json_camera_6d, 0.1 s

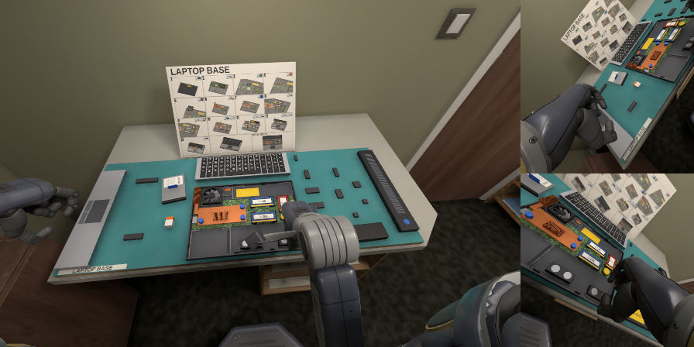R 70 147 546, -1 65 76, -8 -76 65, 13, tips 17 27 106, 17 66 108, 6 43 74, -10 40 66, -22 39 60. L -382 97 427, 0 66 76, -34 71 -62, 13, tips 17 -27 107, 18 -66 108, 7 -44 74, -10 -40 66, -21 -39 59. Base. Camera 1429, 0 -65 -76
{"right": {"position": [0.070, 0.147, 0.546], "rotation": [-0.997, 0.056, -0.056, -0.079, -0.756, 0.649], "gripper": 0.013, "thumb": [0.017, 0.027, 0.106], "index": [0.017, 0.066, 0.108], "middle": [0.006, 0.043, 0.074], "ring": [-0.010, 0.040, 0.066], "little": [-0.022, 0.039, 0.060]}, "left": {"position": [-0.382, 0.097, 0.427], "rotation": [0.941, 0.257, -0.218, -0.337, 0.710, -0.618], "gripper": 0.013, "thumb": [0.017, -0.027, 0.107], "index": [0.018, -0.066, 0.108], "middle": [0.007, -0.044, 0.074], "ring": [-0.010, -0.040, 0.066], "little": [-0.021, -0.039, 0.059]}, "base": [0.000, 0.000, 0.000]}

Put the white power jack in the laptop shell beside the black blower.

{"right": {"position": [0.069, 0.130, 0.526], "rotation": [-0.997, 0.055, -0.056, -0.078, -0.756, 0.650], "gripper": 0.013, "thumb": [0.017, 0.027, 0.106], "index": [0.017, 0.066, 0.107], "middle": [0.006, 0.043, 0.074], "ring": [-0.010, 0.041, 0.065], "little": [-0.021, 0.039, 0.060]}, "left": {"position": [-0.382, 0.097, 0.427], "rotation": [0.941, 0.257, -0.218, -0.337, 0.710, -0.618], "gripper": 0.013, "thumb": [0.017, -0.027, 0.107], "index": [0.018, -0.066, 0.108], "middle": [0.007, -0.044, 0.074], "ring": [-0.010, -0.040, 0.066], "little": [-0.021, -0.039, 0.060]}, "base": [0.000, 0.000, 0.000]}
